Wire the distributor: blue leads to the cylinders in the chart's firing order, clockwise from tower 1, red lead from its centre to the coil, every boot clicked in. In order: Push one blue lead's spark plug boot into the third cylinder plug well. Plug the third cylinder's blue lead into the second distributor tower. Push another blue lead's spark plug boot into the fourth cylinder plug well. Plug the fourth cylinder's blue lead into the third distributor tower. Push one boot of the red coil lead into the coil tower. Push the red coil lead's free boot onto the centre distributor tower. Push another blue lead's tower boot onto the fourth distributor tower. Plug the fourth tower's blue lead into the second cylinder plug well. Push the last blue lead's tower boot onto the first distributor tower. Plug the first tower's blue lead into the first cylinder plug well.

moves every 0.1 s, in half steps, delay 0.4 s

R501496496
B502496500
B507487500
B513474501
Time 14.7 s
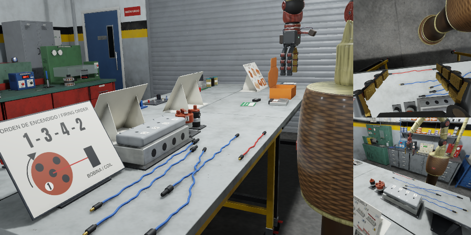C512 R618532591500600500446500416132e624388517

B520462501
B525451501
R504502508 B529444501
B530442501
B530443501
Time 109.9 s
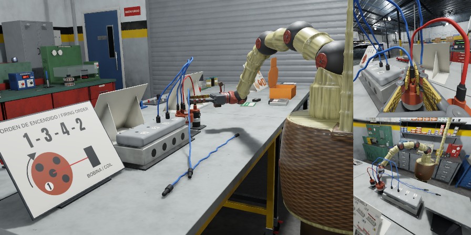C512 R516571679402500479479500598013e605498620

hold
hold
hold
hold
hold
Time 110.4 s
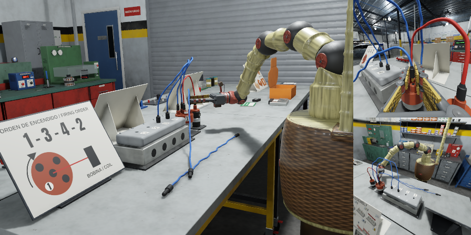C512 R516571679402500479479500598013e605498620

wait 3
R500498497
R500502497
R500506497
R502508497
R502508497
R502506497
R500506497
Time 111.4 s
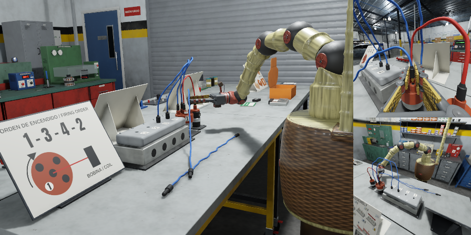C512 R516572679402500479479500598013e605499620

R500508497
R499510494
R499512494
R499514494
R499514494
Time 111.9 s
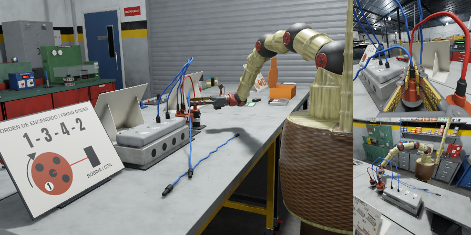C512 R516575679402500479479500598013e605502620

R499518494500500497500
R498522496
R498526496
R499522494
R499522494
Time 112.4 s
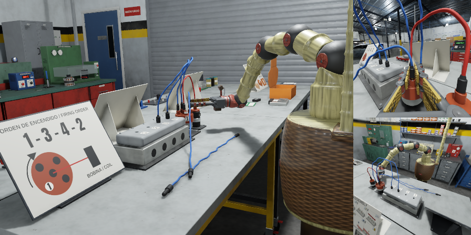C512 R516576679402499479479499598013e605504621

hold
hold
R499508494
R499494494
R499492494
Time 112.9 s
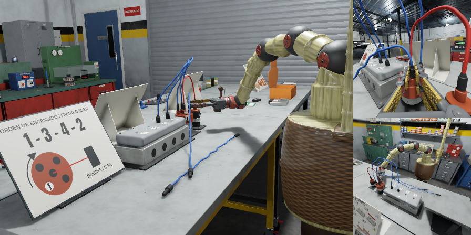C512 R516577680402498479479499598013e604507621

hold
hold
hold
R501490496
hold
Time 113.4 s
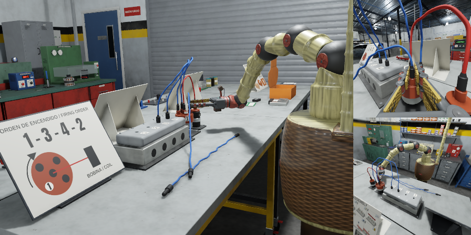C512 R516577680402500479479500598013e605504621

hold
R501494496500500500511
R501496496
hold
hold
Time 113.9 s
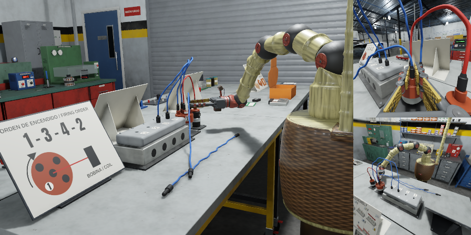C512 R516577680402501479479500598013e605503621

R507496498
R516496500
R536494503
R554492502501496498500
R569488491503486492500
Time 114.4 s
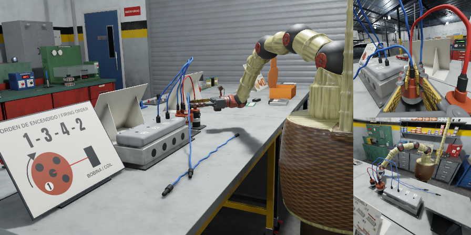C512 R517577679402501479479500598021e605503621

R566486468505474484500
R545484434511456470500
R523486403518442461500
R502486379527428457500
R494488367532422457500
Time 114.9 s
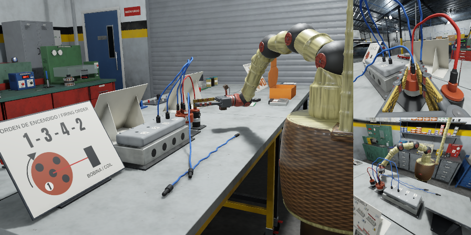C512 R528576679404504474474500597024e612500622

R490488362539420457500
R491488360546420462500
R494488357549418470500
R492488356552418477500
R491488357554418484500
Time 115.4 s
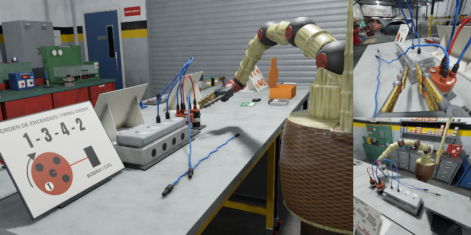C512 R531574650441545433424499565024e600481615

R490490359553416491500
R488496368548412500500
R485502378539408506500
R480510390529402508500
R476516399521398509500
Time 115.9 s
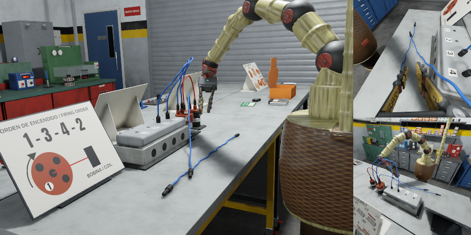C512 R529572620493578438400499510024e581453588

R474520405516394512500
R474520408512394514500
R475518409508396516500
R477518410505396517500
R477518413502396517500
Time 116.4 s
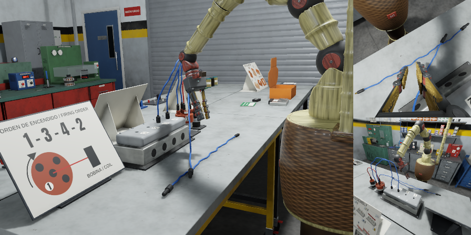C512 R524575591525593472426500433024e570440561

R479520414499396517500
R479520414493396518500
R479520414492396517500
R478520416489396517500
R478520416486398514500
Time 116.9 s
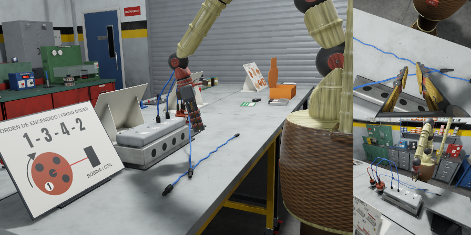C512 R517581569524597502508500400024e568435540

R480524420484402510500
R481530428484408508500
R485540442486426504500
R488544457489446504500
R494540475493468502500
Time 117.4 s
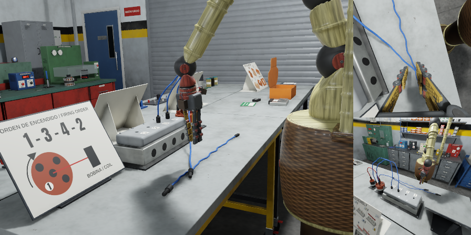C512 R511587545504600507588500452024e569433529

R499532492496486502500
R503516500
hold
hold
hold
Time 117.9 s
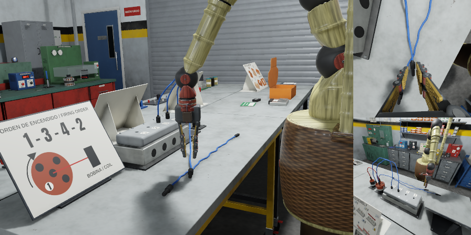C512 R508597535500600501600500493024e562439527

hold
R503498502
R503498505
hold
hold
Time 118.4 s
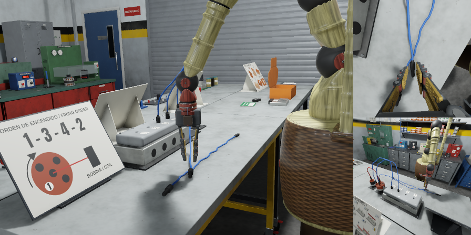C512 R508598535500600500600500493024e562439527

hold
R503500487500500500510
R502506468
R501516450
R501524442500502500500
R501538457
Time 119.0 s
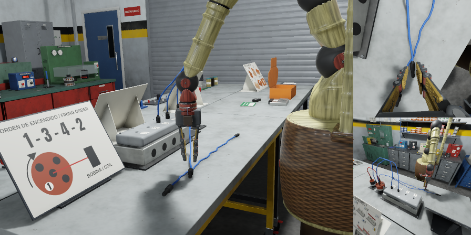C512 R508599535500600500600500493024e562439527

R502548478
R504544498
R505530507
R503514518
R507506526499500502500
